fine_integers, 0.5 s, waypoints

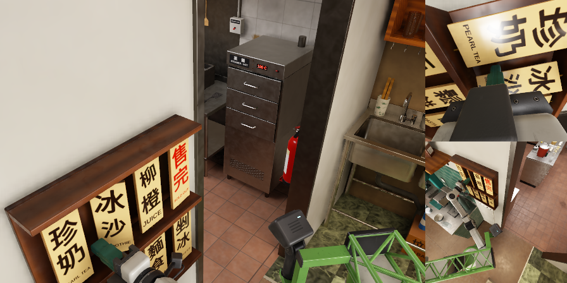R 305 687 1597, 71 70 5, -4 -4 100, 0. Camera -211 538 2175, 83 -12 -54, -14 -99 2
30482,68742,159708,7115,17019,17993,0

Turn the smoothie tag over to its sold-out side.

30994,66734,159660,7131,17019,17971,0
